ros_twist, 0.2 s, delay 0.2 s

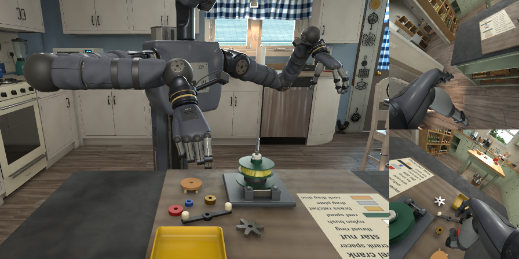R 545 -224 106, 7 16 -98, 92 -38 0, 18, tips 16 23 106, 17 68 107, 6 43 73, -10 40 65, -21 39 59. L 378 425 211, 0 0 -100, -100 0 0, 96, tips 15 12 123, 21 -106 124, 4 -106 125, -13 -107 122, -28 -104 102. Base. Camera 989 -514 344, -83 49 -28, 51 86 0

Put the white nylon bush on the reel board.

right_twist: {linear: {x: 0.013, y: 0.218, z: 0.085}, angular: {x: 0.00, y: 0.00, z: 0.31}}
right_gripper: {position: 0.017}
right_thumb: {thumb_x: 0.000, thumb_y: 0.000, thumb_z: 0.000}
right_index: {index_x: 0.002, index_y: 0.010, index_z: 0.005}
right_middle: {middle_x: 0.000, middle_y: 0.000, middle_z: 0.000}
right_ring: {ring_x: 0.000, ring_y: 0.000, ring_z: 0.000}
right_little: {little_x: 0.000, little_y: 0.000, little_z: 0.000}
left_twist: {linear: {x: 0.000, y: 0.000, z: 0.000}, angular: {x: 0.00, y: 0.00, z: 0.00}}
left_gripper: {position: 0.096}
left_thumb: {thumb_x: 0.000, thumb_y: 0.000, thumb_z: 0.000}
left_index: {index_x: 0.000, index_y: 0.000, index_z: 0.000}
left_middle: {middle_x: 0.000, middle_y: 0.000, middle_z: 0.000}
left_ring: {ring_x: 0.000, ring_y: 0.000, ring_z: 0.000}
left_little: {little_x: 0.000, little_y: 0.000, little_z: 0.000}
cmd_vel: {linear: {x: 0.000, y: 0.000}, angular: {z: 0.00}}
